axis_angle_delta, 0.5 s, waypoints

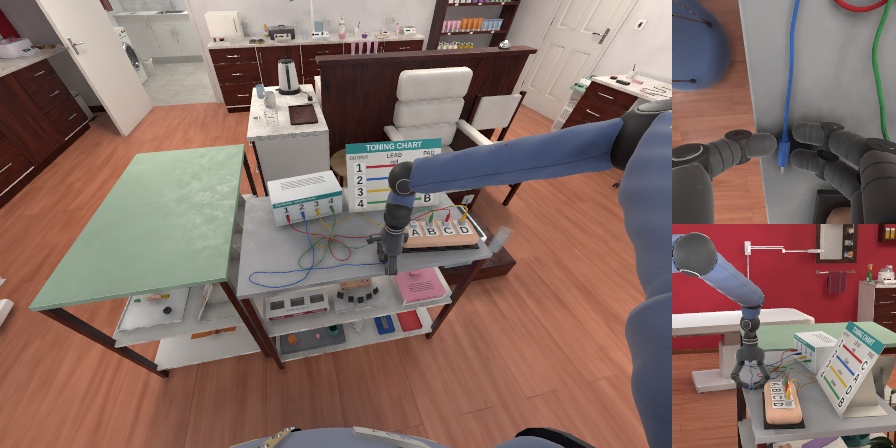R 663 -192 2, 0 0 -100, 100 4 0, 14, tips 0 -19 158, 15 18 160, -15 18 160. Base. Camera 138 -7 745, 70 -1 -71, -2 -100 0

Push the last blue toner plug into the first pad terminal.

position: 0.2 0.0 0.2; rotation: -0.60 -0.63 -0.49 0.2; gripper: 0.3; thumb: 0.0 0.4 0.0; index: 0.0 -0.9 0.0; middle: 0.0 -0.7 0.0
base: 0.0 0.0 0.0
